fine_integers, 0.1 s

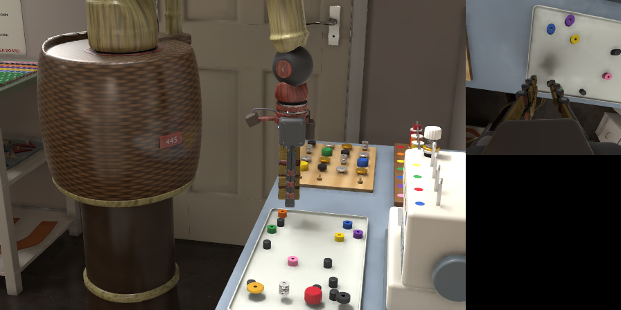R 453 125 70, 0 0 -100, 72 -70 0, 29. Base. Camera 1300 -800 608, -70 63 -34, 67 74 -1
45345,12456,7017,-28920,-12251,2,2901,0,0,0

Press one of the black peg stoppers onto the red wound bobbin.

45627,10344,5746,-28996,-12299,11,2902,5,22,1
